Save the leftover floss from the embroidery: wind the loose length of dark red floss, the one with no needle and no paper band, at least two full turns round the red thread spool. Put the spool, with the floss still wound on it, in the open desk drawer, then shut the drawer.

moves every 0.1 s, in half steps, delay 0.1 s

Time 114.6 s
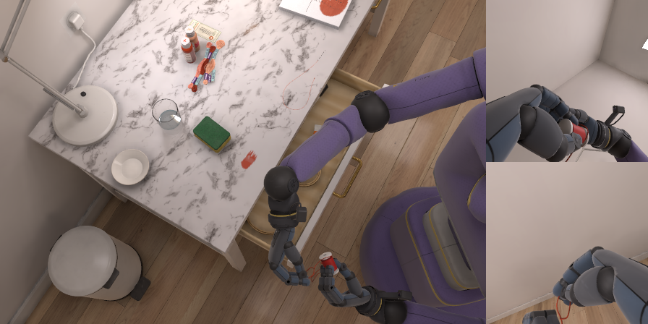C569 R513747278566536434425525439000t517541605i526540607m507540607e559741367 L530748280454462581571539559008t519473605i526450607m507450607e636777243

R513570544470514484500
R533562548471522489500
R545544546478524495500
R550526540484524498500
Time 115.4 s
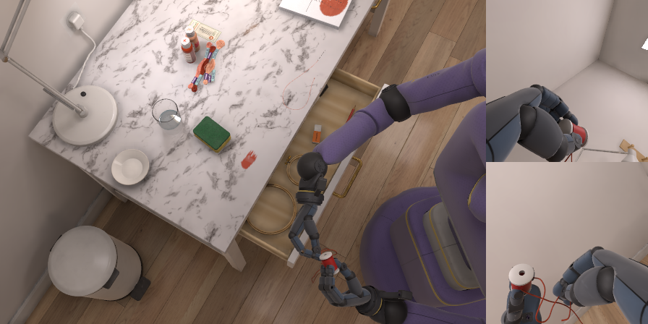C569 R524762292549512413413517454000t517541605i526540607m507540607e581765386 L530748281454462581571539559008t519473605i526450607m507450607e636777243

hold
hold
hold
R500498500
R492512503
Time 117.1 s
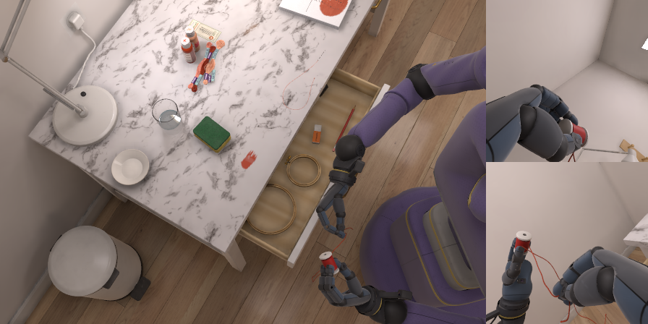C569 R542766306530522407405511472000t517541605i526540606m507540607e604770405 L530748281454462581571540559008t519473605i526450607m507450607e636777243

R552408486517510512500
R535406478521506511500
R522404470523504511500
R507406461523500509500
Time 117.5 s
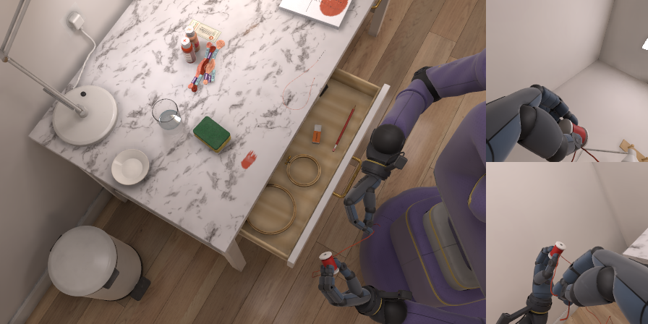C569 R551748302522537410402507479000t517541605i526540606m507540607e599772396 L530748281454462581571539559008t519473605i526450607m507450607e636777243

R492410453523494507500
R476418447524490505500
R462426443522488503500
R449436442520484500500t506536476
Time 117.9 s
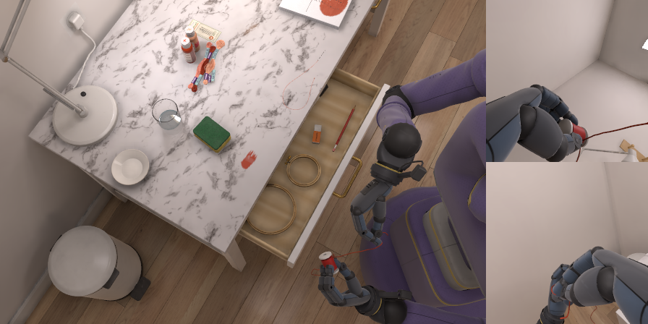C569 R548730292524552418403507476000t517541605i526540606m507540606e575760379 L530748281454462581571539559008t519473605i526450607m507450607e636777243

R436448442516482498500
R426466445515480496500e432416462
R420482446511478493500e440410479
R413500455507480491500e454420484
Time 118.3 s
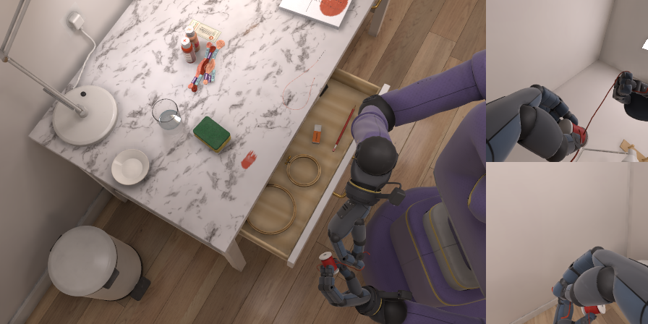C569 R532721278539560430409514461000t517541605i526540606m507540606e559742369 L530748281454462581571539559008t519473605i526450607m507450607e636777243

R412514461501480488500e466432480
R419528472497484488500e479452473
R426536481495486487500
R435544488493488487500
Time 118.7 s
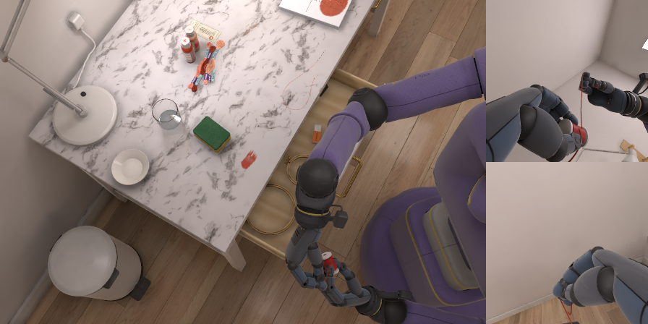C569 R516725272552557436416521451000t517541605i526540606m507540606e554731363 L530748281454462581571539559008t519473605i526450607m507450607e636777243

R444550495489490489500
R451556502489492489500
R461560507490494487500
R470558513487496488500
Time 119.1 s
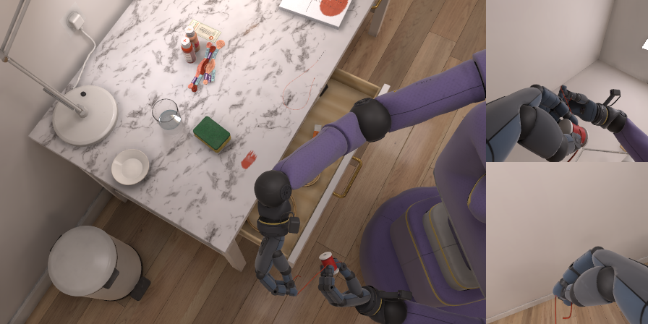C569 R505736271562547437422525442000t517541605i526540606m507540606e555728355 L530748281454462581571539559008t519473605i526450607m507450607e636777243

R476562519485498488500
R487572529483500488500
R499582538479504487500
R513580544479508489500
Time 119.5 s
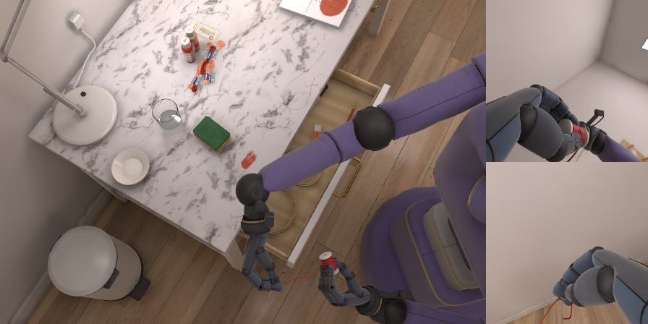C569 R501751275567533433426525438000t517541605i526540606m507540606e556730353 L530748281454462581571539559008t519473605i526450607m507450607e636777243

R525566545483510492500
R535554544485512492500
R545546544485514494500
R551538544486516496500
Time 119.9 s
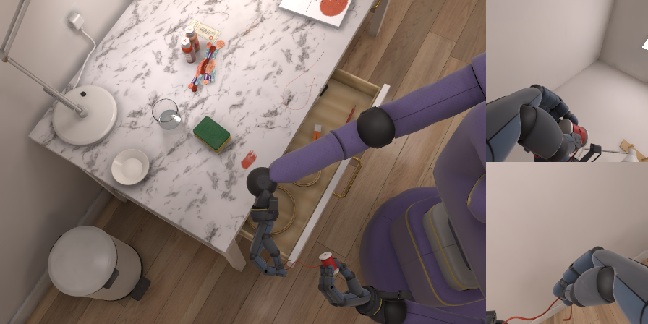C569 R505765285562519424422522442000t517541605i526539606m507540606e566751364 L530748281454462581571539559008t519473605i526450607m507450607e636777243

R557528543488516499500e571580567
R564518542490518501500e577570568
R570510541492520503500
R576494537495522505500
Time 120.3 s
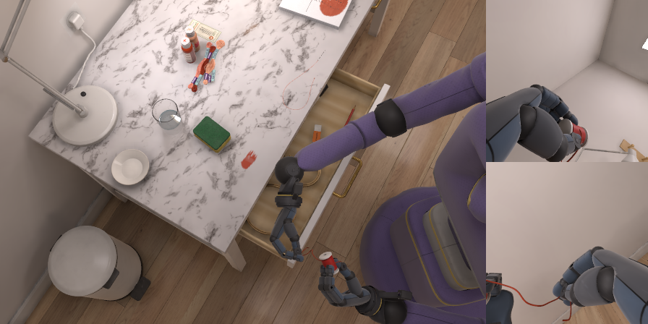C569 R517771294551513415414518452000t517541605i526539606m507539606e583767379 L530748281454462581571539558008t519473605i526450607m507450607e636777243

R581480534499522508500
R583464528503522508500
R584448520509522511500
R580428507512518514500e551512528
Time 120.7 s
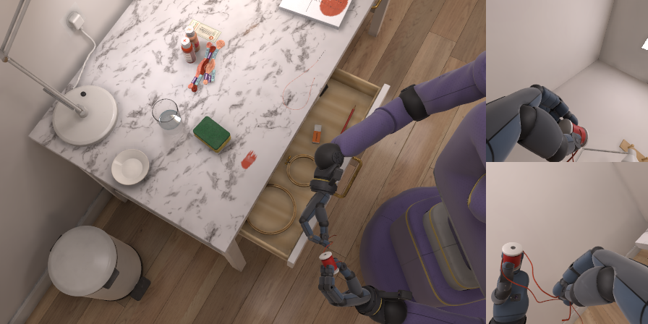C569 R533767301535518408406514467000t517541605i526539606m507539606e600773393 L530748281454462581571539558008t519473605i526450607m507450607e636777243

R569414496516516516500
R550408484522512515500
R531406474527506513500
R508406463529500511500
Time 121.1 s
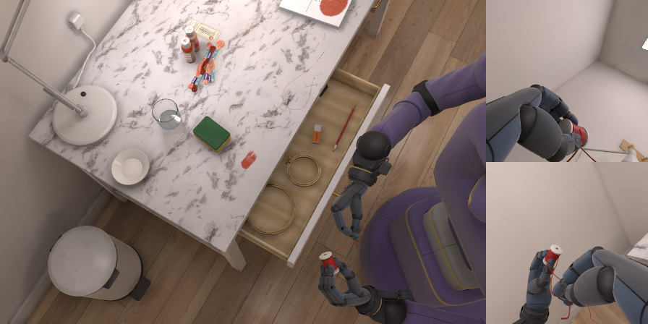C569 R545750299522534409403507479000t517541605i526539606m507539606e599774389 L530748281454462581571539559008t519473605i526450607m507450607e636777243

R491410455529494510500
R470420448528488505500
R453432442526482503500
R439448440524478499500e391400455
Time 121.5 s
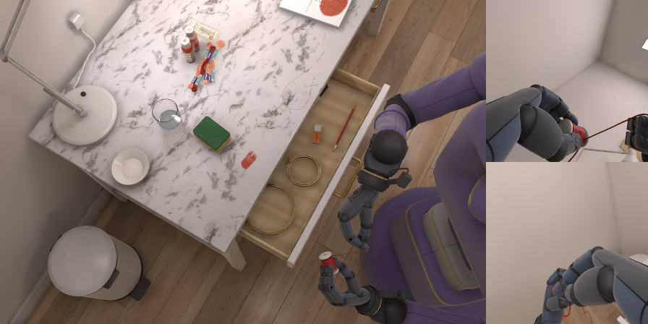C569 R541732289525553419404507474000t517541605i526539606m507539606e575761374 L530748281454462581571539559008t519473605i526450607m507450607e636777243

R426466443519474494500e407398469
R419488454511474489500e432410478
R422510463504476486500e454428478
R425524473500478484500e468440480
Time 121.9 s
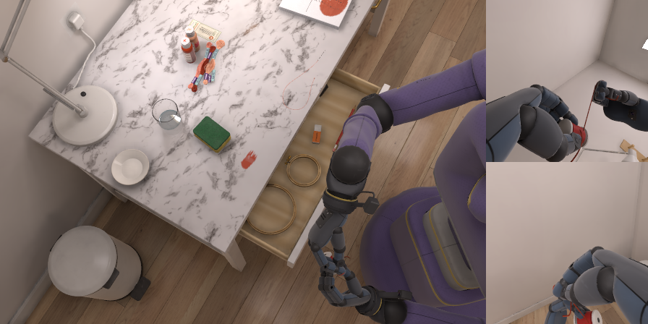C569 R526727278543560433411516458000t517541605i526539606m507539606e559742369 L530748281454462581571539559008t519473605i526450607m507450607e636777243

R429538484494480483500e481462472
R434548492490484483500
R445562502484486482500
R454574513478490479500
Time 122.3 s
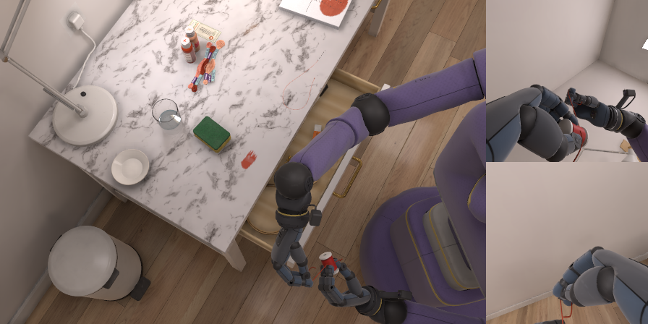C569 R512736275560550437421525444000t517541605i526539606m507539606e557736362 L530748281454462581571539559008t519473605i526450607m507450607e636777243

R473586527474498479500
R494590537472504481500
R516586548472512485500
R540574555471520489500
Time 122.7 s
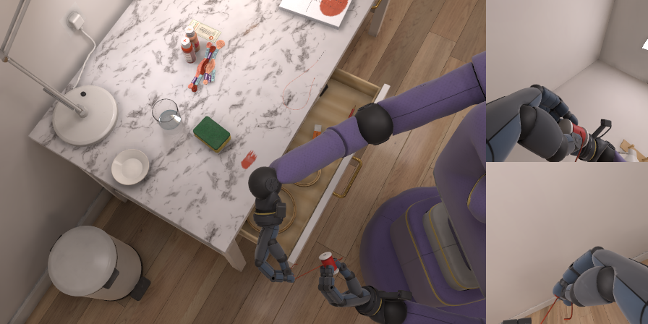C569 R507755281566527430425525438000t517541605i526539606m507539606e563747363 L530748281454462581571539559008t519473605i526450607m507450607e636777243

R554554555477524493500
R559532547484524498500
R552514534490520501500
R542504523494516501500
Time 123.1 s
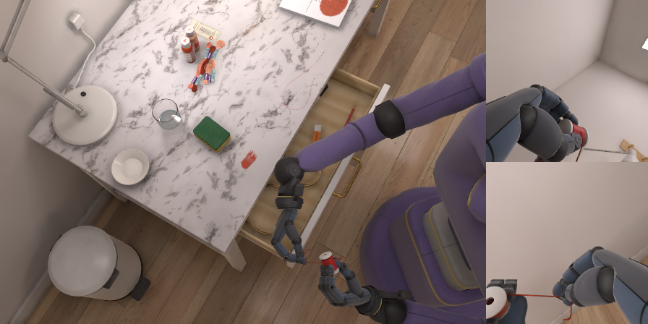C569 R518765291553514417416519449000t517541605i526539606m507539606e580765376 L530748281454462581571539558008t519473605i526450607m507450607e636777243

R525498511496508502500
hold
hold
R504498500500502500500
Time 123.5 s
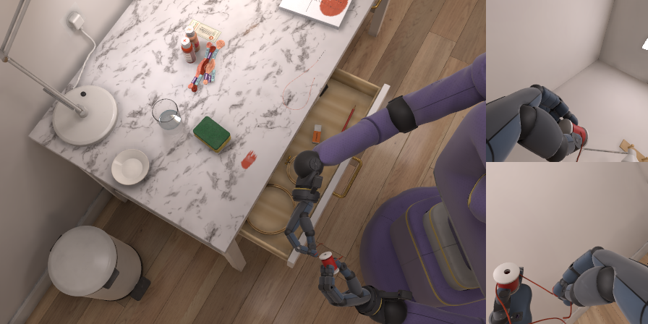C569 R521765294549513414413517454000t517541605i526539606m507539606e584768379 L530748281454462581571539559008t519473605i526450607m507450607e636777243

R515496506494506499500
R529496513490514499500
R540492517488522499500
R548486518486526500500
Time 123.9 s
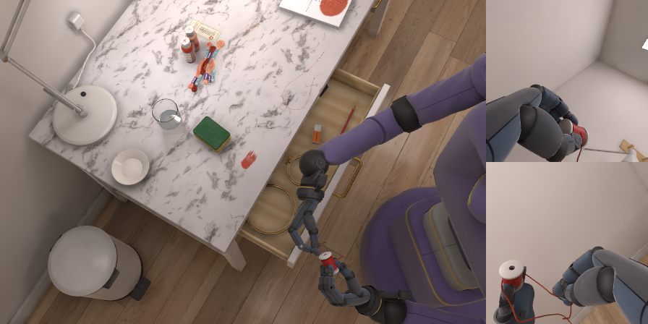C569 R525765296542508410410516460000t517541605i526539606m507539606e593773382 L530748281454462581571539559008t519473605i526450607m507450607e636777243

R549480514490530503500
R545474509495532505500
R541470507499532508500
R536468504503532510500e561514491
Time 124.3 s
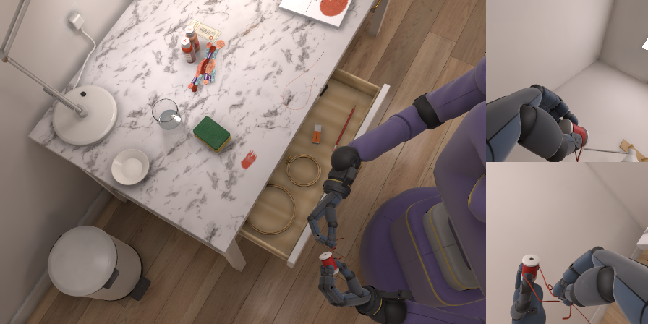C569 R534761298521505402403511480000t517541605i526539606m507539606e610778384 L530748281454462581571539559008t519473605i526450607m507450607e636777243

R532466500507530511500e553512480
R529464497512528514500e548510465
R525464495517526512500e541508457
R521464494519526512500e531504455
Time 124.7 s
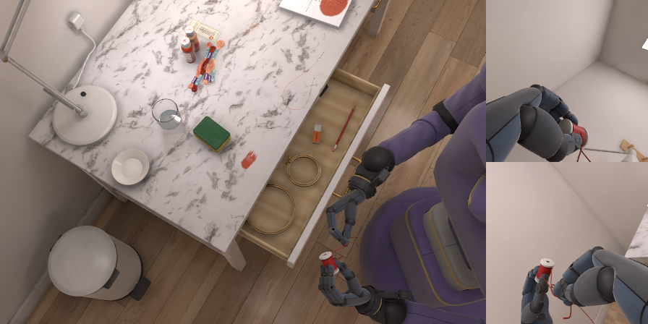C569 R539754298498513401400504502000t517541605i526539606m507539606e621780378 L530748281454462581571539559008t519473605i526450607m507450607e636777243

R517466494523522513500e515502461
R513464491527516511500e492500469
R509464489529510510500e464498480
R507464489529506508500e443494489
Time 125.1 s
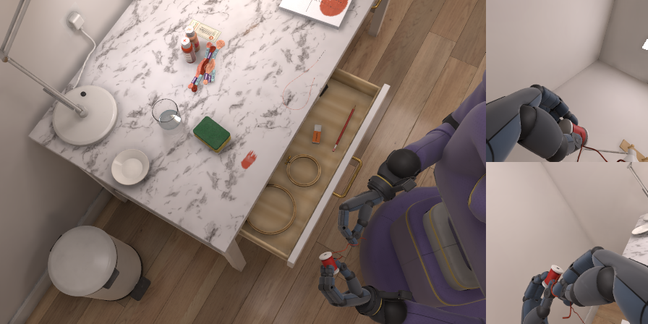C569 R542748297483529406401494516000t517541605i526539606m507539606e620780371 L530748281454462581571539559008t519473605i526450607m507450607e636777243

R503470490528502505500e438492495
R503478492520500502500e448490498
R502488496510500501500
hold
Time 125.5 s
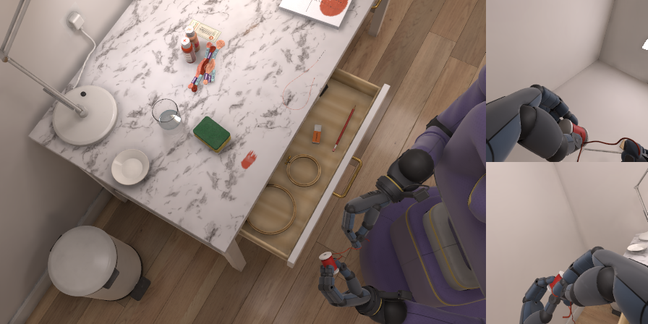C569 R542743295480544413402488516000t517541605i526539606m507539606e610779370 L530748281454462581571539559008t519473605i526450607m507450607e636777243

hold
hold
R505482491512498501500e461490493
R504466480524498503500e419478486
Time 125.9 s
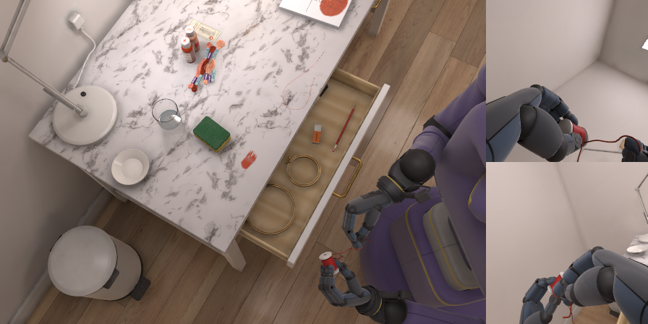C569 R543742294481547414402487515000t517541605i526539606m507539606e608778370 L530748281454462581571539559008t519473605i526450607m507450607e636777243

R497450471530496504500e380456480
R488444464534490500500e360432475
R474442461533484496500e358412475
R465448458531480494500e373400483
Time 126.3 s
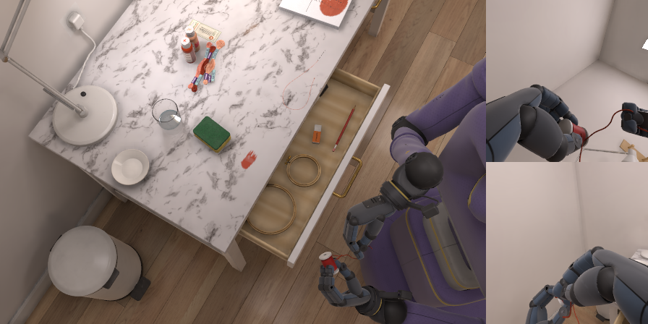C569 R540731287487565426401485505000t517541605i526539606m507539606e580765365 L530748281454462581571539559008t519473605i526450607m507450607e636777243

R453462458525478491500e392400493
R442472459522474486500e413402502
R436488462514472482500e432412510
R433498468508470481500e448422514
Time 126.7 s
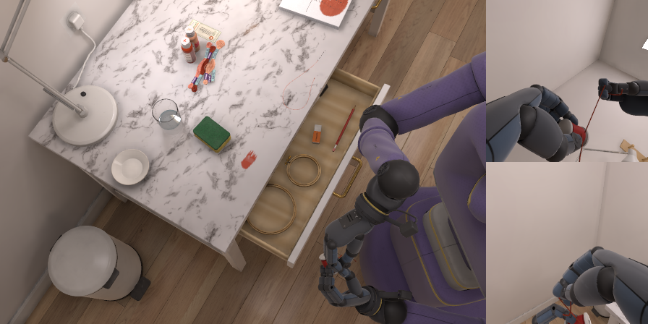C569 R527726277510577437402498482000t517541605i526539606m507539606e561744364 L530748281454462581571539559008t519473605i526450607m507450607e636777243

R433514474501472478500e464440516
R432524480495474477500e479458506
R437536486489476477500
R442546493483480476500
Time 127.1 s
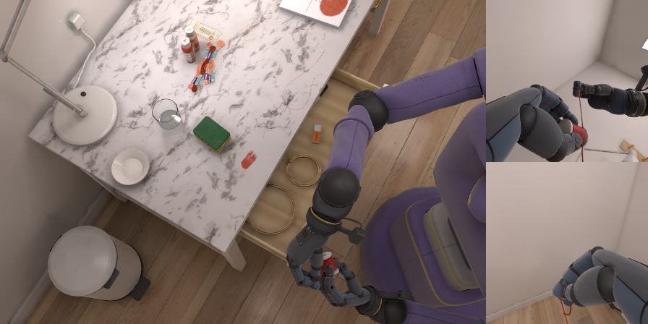C569 R515731273532572438407511465000t517541605i526539606m507539606e556735365 L530748281454462581571539559008t519473605i526450607m507450607e636777243

R453556503477484477500
R462562512474488479500
R476566519472494481500
R487566525470500482500
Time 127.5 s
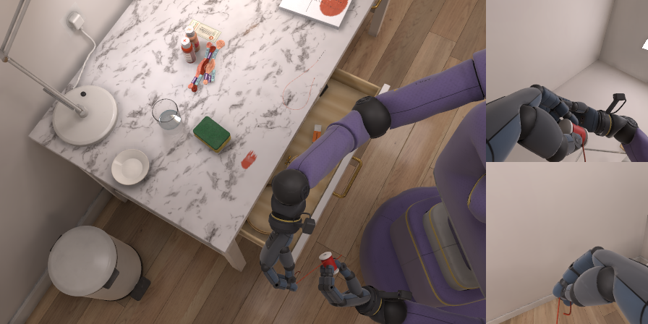C569 R507744275549553430413518453000t517541605i526539606m507539606e559740364 L530748281454462581571539559008t519473605i526450607m507450607e636777243

R500566530468506484500
R512564536467512486500
R526556539469516490500e556574541
R535550542473522493500e565572550
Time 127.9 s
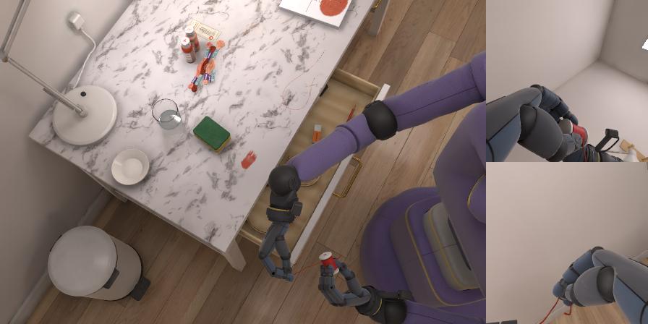C569 R508758282547530417412516456000t517541605i526539606m507539606e569755370 L530748281454462581571539559008t519473605i526450607m507450607e636777243

R547540542476526497500e578572552
R556530541480528500500
R564516540483532504500
R568504536489534507500
